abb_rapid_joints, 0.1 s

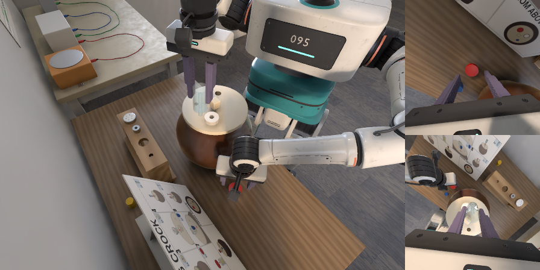R joints 139 34 -114 101 -51 90 52, 401 -153 1061, 0 -1 -100, 12 -99 1, 38. L joints 94 9 -112 81 -71 71 -94, 433 -1 774, -17 -6 -98, 35 -94 0, 72. Torso joints 286. Base. Camera 748 75 1441, -51 -33 -80, -53 85 -1
T_ROB_R: MoveAbsJ [139.3,34.1,-113.9,101.4,-50.6,90.0,51.6], vmax, fine, tool0;
T_ROB_R: g_MoveTo 37.6;
T_ROB_L: MoveAbsJ [94.5,9.2,-111.7,80.8,-71.0,70.7,-93.7], vmax, fine, tool0;
T_ROB_L: g_MoveTo 71.7;
Set_torso [286.5];
Set_base [0.0,0.0,0.0];

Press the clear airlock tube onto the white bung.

T_ROB_R: MoveAbsJ [140.2,33.0,-112.3,104.3,-48.5,89.1,55.5], vmax, fine, tool0;
T_ROB_R: g_MoveTo 27.8;
T_ROB_L: MoveAbsJ [94.5,9.1,-111.7,80.8,-71.0,70.7,-93.7], vmax, fine, tool0;
